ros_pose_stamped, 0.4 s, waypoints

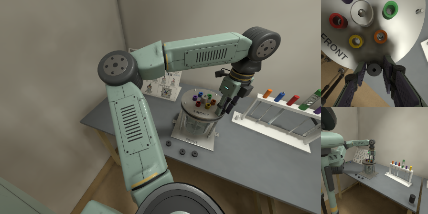R 639 -79 1004, 0 0 -100, 76 -65 0, 33. Base. Head 22 45. Camera 232 30 1351, 66 26 -70, 37 -93 0
pose: {position: {x: 0.6394, y: -0.0788, z: 1.0038}, orientation: {x: 0.909, y: 0.416, z: 0.000, w: 0.000}}
gripper: {position: 0.0334}
base: {forward: 0.0000, left: 0.0000, turn_left: 0.000}
head: {pan: 0.378, tilt: 0.778}

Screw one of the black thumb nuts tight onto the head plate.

pose: {position: {x: 0.6389, y: -0.0789, z: 1.0045}, orientation: {x: 0.707, y: 0.707, z: 0.000, w: 0.000}}
gripper: {position: 0.0154}
base: {forward: -0.0001, left: -0.0001, turn_left: 0.000}
